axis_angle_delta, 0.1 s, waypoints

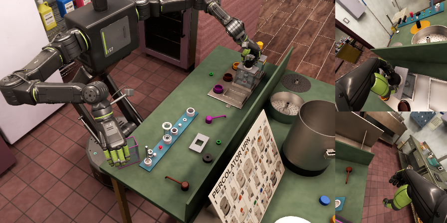R 540 -397 265, 1 0 -100, 93 -37 1, 50, tips 15 14 124, 21 79 125, 4 80 125, -12 80 122, -27 82 109. L 561 452 161, 0 1 -100, -64 -77 -1, 33, tips 16 -21 124, 24 -70 125, 6 -68 125, -10 -40 61, -21 -40 55. Base. Camera 1033 -722 1066, -45 52 -73, 76 65 -1

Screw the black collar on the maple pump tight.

right position: 0.1 0.0 0.0; gripper: 5.1; thumb: 0.0 0.1 0.0; index: 0.0 -0.1 0.0; middle: 0.0 0.0 0.0; ring: 0.0 0.1 0.0; little: 0.0 0.0 0.0
left position: 0.0 0.0 -0.2; rotation: -0.01 0.00 -1.00 23.8; gripper: 1.9; thumb: 0.2 -2.6 -0.7; index: -0.2 1.5 -0.4; middle: 0.0 1.1 -0.3; ring: 0.0 0.0 -0.2; little: 0.0 0.0 -0.1
base: 0.0 0.0 0.0
